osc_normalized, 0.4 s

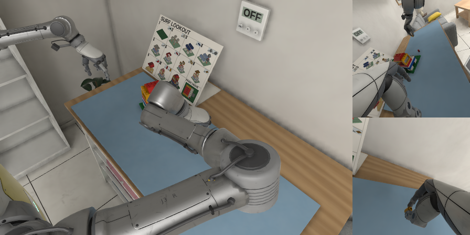R 639 -143 926, 1 0 -100, 78 -63 0, 2, tips 16 38 133, 19 63 135, 7 48 68, -12 47 60. L 593 377 945, 0 0 -100, -41 91 0, 52, tips 11 -4 134, 16 -97 135, 7 -47 80, -11 -43 71. Base. Camera 182 -453 1585, 51 46 -73, 66 -75 0

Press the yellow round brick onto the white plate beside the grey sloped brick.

[0.041, 0.604, -0.008, -0.002, 0.003, -0.158, 1.00, 0.000, 0.000, 0.000, 0.000, 0.000, 0.000, 0.000, 0.000, 0.000, 0.000, 0.000, 0.000, 0.000, 0.000, 0.000, 0.000, 0.000, 0.000, 0.00, 0.000, 0.000, 0.000, 0.000, 0.000, 0.000, 0.000, 0.000, 0.000, 0.000, 0.000, 0.000, 0.000, 0.000, 0.000]
